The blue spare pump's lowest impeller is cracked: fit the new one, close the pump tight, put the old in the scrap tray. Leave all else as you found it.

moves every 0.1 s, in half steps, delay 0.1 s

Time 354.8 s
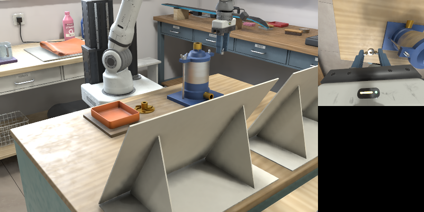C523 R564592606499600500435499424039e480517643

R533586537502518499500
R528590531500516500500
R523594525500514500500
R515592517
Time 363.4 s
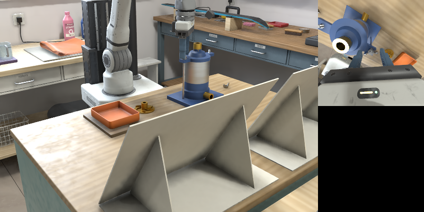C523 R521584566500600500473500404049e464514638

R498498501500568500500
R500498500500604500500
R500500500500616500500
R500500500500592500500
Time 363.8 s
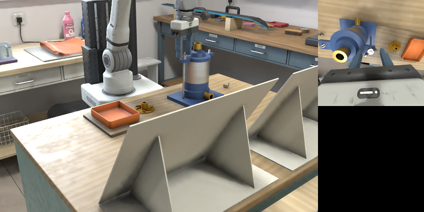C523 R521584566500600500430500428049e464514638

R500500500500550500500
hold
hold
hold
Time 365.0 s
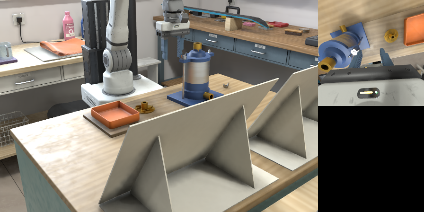C523 R511584560500600500411500454049e461513638

R551500500
R541498531
R516498552
R491500560
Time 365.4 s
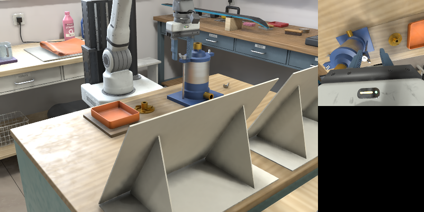C523 R520584560499600500411500454049e465515634

R461498549
R448498527
R453498489
R468500460
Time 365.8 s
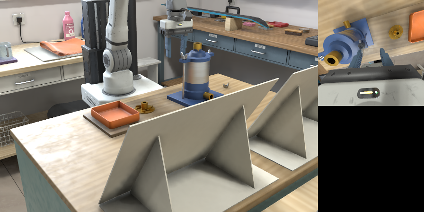C523 R512584567500600500411500454050e459512642

R493500444
R521500441
R546500461
R554500488
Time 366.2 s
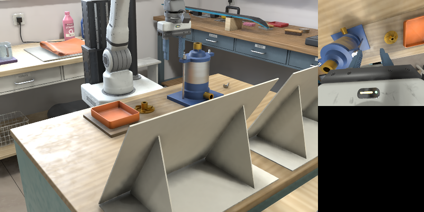C523 R513584558500600500411500454049e462514636

R542500524
R523498549
R495498560
R468498555
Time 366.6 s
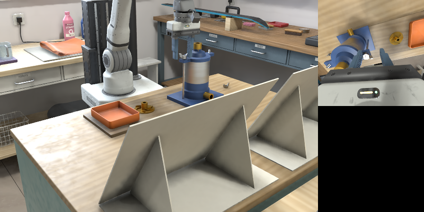C523 R520584563500600500411500454049e465514635

R450498530
R448498498
R465500464
R485500445
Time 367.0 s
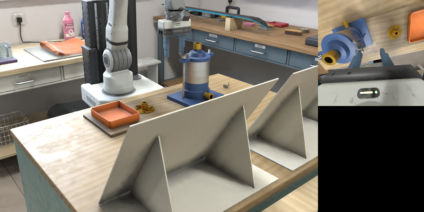C523 R511584567500600500411500454049e459512642

R516500441
R542500453
R552500484
R549500514
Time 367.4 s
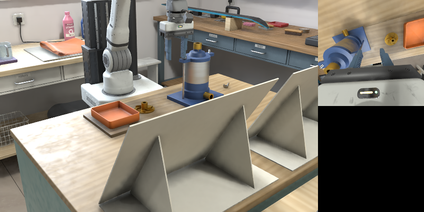C523 R515584557500600500411500454049e463514634

R526498545
R504498560
R474498557
R452498538
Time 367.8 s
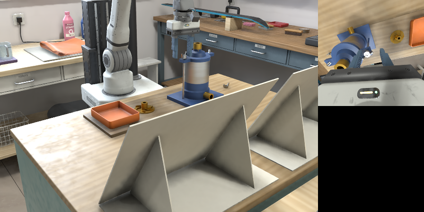C523 R519584565500600500411500454049e464514637

R446500503
R458500471
R482500449
R509500440
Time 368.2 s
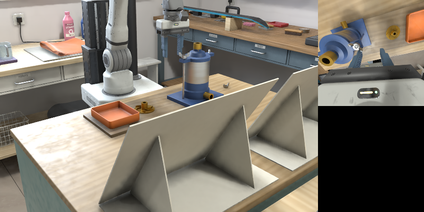C523 R510583565500600500411500454049e459512642

R537500452
R552500473
R549500510
R537498536
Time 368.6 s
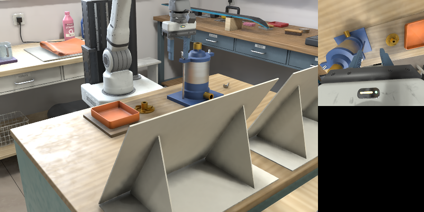C523 R518583558499600500411500454048e465515633

R529496537
R526494527
R510496522
R495498522
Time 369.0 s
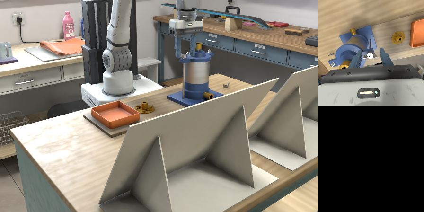C523 R523583563500600500411500454049e465514635

R491498518
hold
R500500500
hold
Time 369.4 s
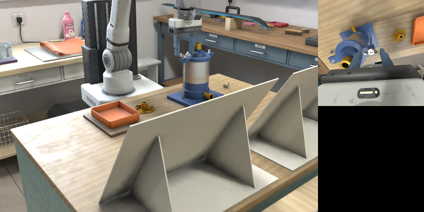C523 R521583566500600500411500454049e464514638

hold
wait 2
R500502500
hold
hold
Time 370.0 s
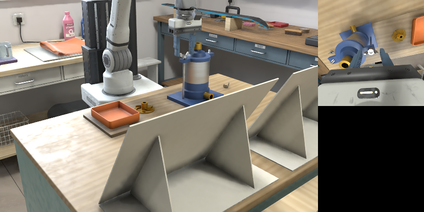C523 R521583566500600500411500454049e464514638

hold
R500500500500500500478
hold
hold
hold
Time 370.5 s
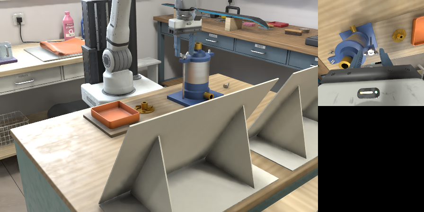C523 R521583566500600500411500454042e464514638

hold
hold
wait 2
R500496500500458500500
R500496500500414500500
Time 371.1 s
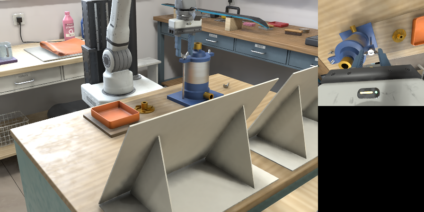C523 R521583566500600500416500446039e464514638

R500494500500392500500
R500492500500398500500
R498494501500432500500
hold
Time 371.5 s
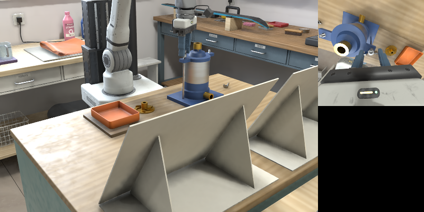C523 R521582566500600500463500407039e464514638

R500500500500494500500
hold
hold
R498486501
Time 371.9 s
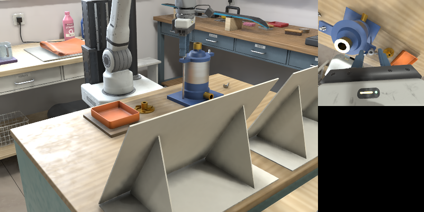C523 R521582566500600500469500405039e464514638

R498474496500502500500
R492476475500510500500
R486492447500518500500
R478520422500524500500
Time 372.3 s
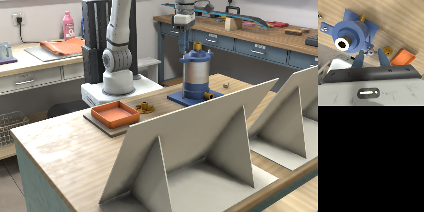C523 R520578563500600500465500406039e464514637

R475542410500528500500
R476558407500530500500
R477564409500530500500
R477568414498528501500
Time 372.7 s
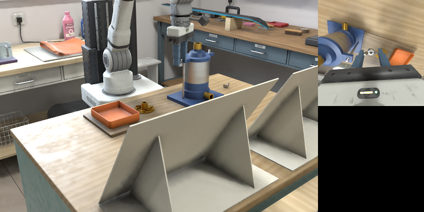C523 R516587545500600501447500415039e468517626

R477572418498526501500
R478578422498526501500
R478584426499524498500
R482588433497522499500
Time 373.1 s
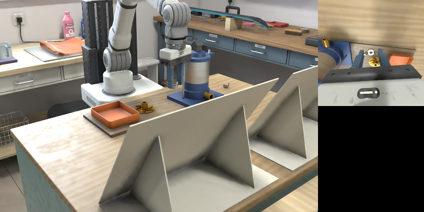C523 R511602528499600500432500426039e471524612

R484592443498518501500
R487594459498514501500
R492592473500508500500
R497572488
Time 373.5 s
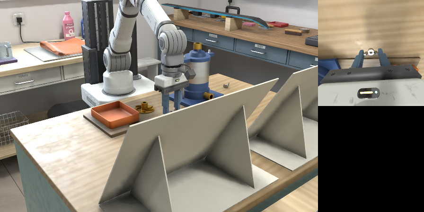C523 R508621518500600500424500435039e473532600

R499550498
R500528500
R498518501
hold
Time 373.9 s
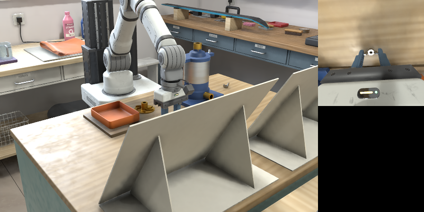C523 R508631517500600500424500435039e475536595

hold
R500500500
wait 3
R500500500500500500510
hold
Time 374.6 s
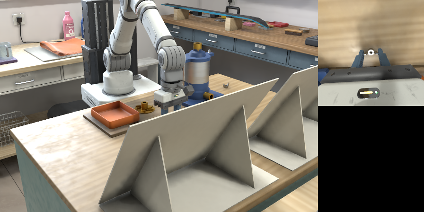C523 R508631517500600500424500435039e475536595

hold
hold
hold
hold
R500482500
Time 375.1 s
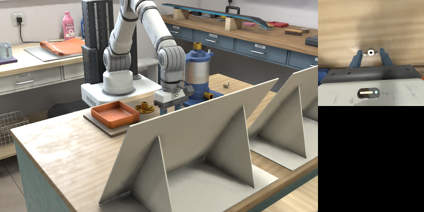C523 R508631517500600500424500435049e475536595

R502460504
R503432512
R508414523
R517406536
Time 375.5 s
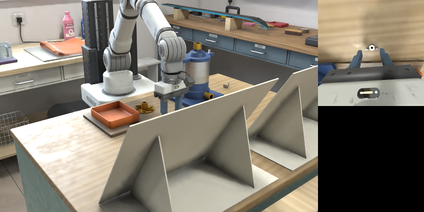C523 R508621518500600500424500435049e474533598

R523408549
R527412560
R526416565
R528420569
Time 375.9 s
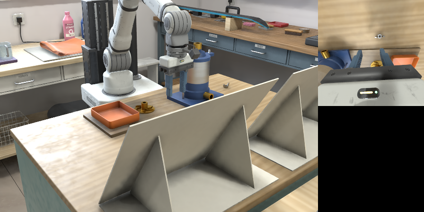C523 R513603528500600500424500435049e473526608

R531424570
R533426573
R534428577
R535430579
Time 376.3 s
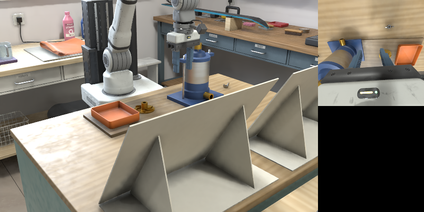C523 R519588543500600500424500435049e471520620

R535434579
R536438580
R535440583
R537444587
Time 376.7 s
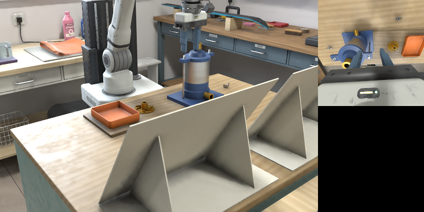C523 R526574559500600500424500435049e469516630

R538452584
R531474570
R522496547
R510506526
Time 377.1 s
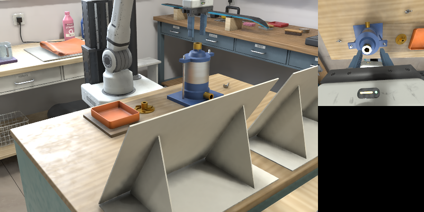C523 R534567575500600500424500435049e467514639

R506504513
hold
hold
R500500500
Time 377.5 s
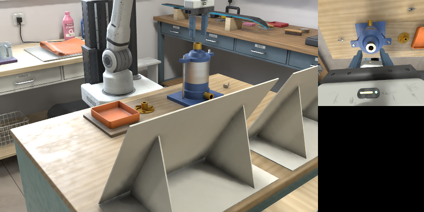C523 R534568577500600500424500435049e467514640

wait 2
R500516500500502500500
R500534500
R500548500
R500550500
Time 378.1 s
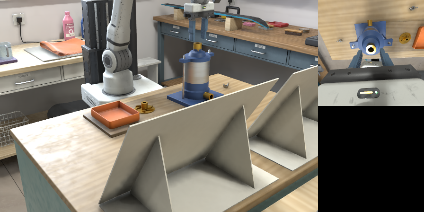C523 R534573577500600500423500436049e467514640

R500542500
R500528500
R500514500
hold
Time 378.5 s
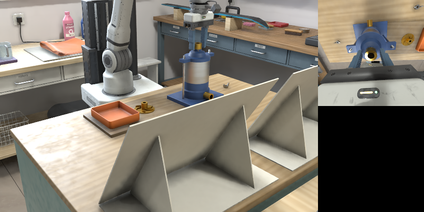C523 R534580577500600500423500436049e467514640

hold
hold
R500498500500500500471
hold
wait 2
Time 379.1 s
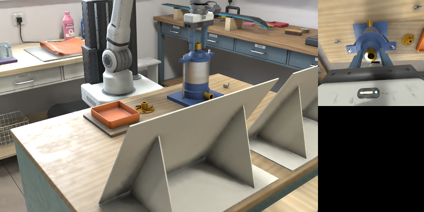C523 R534580577500600500423500436043e467514640

hold
hold
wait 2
R500488500
R500474500
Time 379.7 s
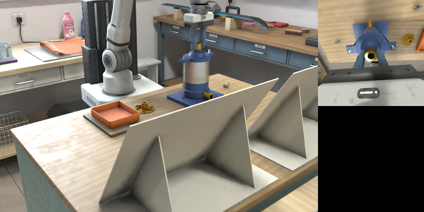C523 R534580577500600500423500436031e467514640

R500450500
R506434499
R534444484
R569462467
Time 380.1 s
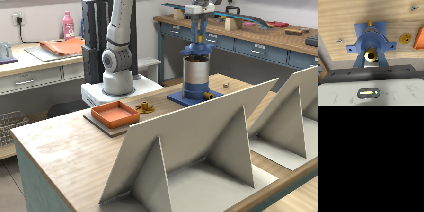C523 R535571577500600500423500436031e467514640

R589494455
R594518455
R585542460
R579556462
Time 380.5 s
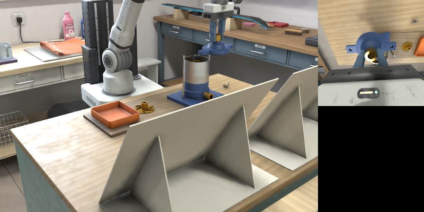C523 R553571568500600500423500436031e481520629

R568572466
R560580472
R549590477
R540594481
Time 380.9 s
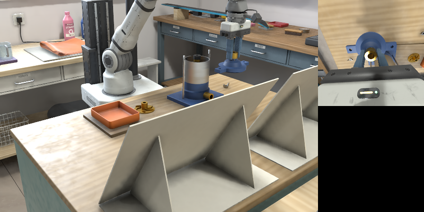C523 R568589561500600500423500436031e496530619

R527600487
R518600491
R509596496
R504588498
